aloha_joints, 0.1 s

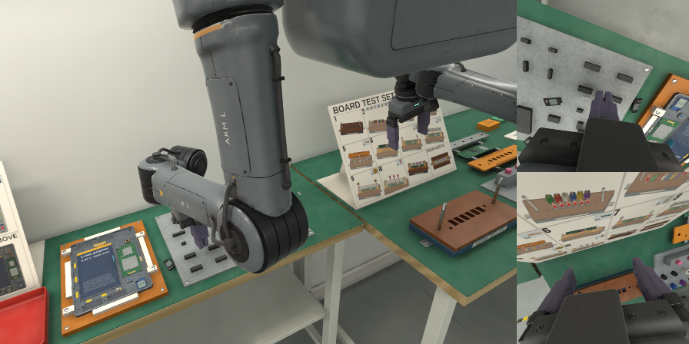R joints -35 10 8 135 3 -100 -1, 238 -351 175, 1 -20 -98, -4 -98 20, 94. L joints -19 -1 16 106 -70 -85 -117, 275 261 48, 0 -1 -100, -15 99 -1, 2. Torso joints 598. Base. Camera -362 405 587, 78 -38 -49, -46 -89 -6
[-0.327, -0.014, 0.272, 1.857, -1.220, -1.485, -2.036, 0.02, -0.604, 0.169, 0.132, 2.350, 0.048, -1.749, -0.020, 1.00, 0.598, 0.000, 0.000, 0.000]

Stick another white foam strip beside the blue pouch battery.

[-0.281, -0.079, 0.488, 1.839, -1.225, -1.506, -2.293, 0.06, -0.603, 0.170, 0.132, 2.354, 0.048, -1.754, -0.019, 1.00, 0.596, 0.000, 0.000, 0.000]
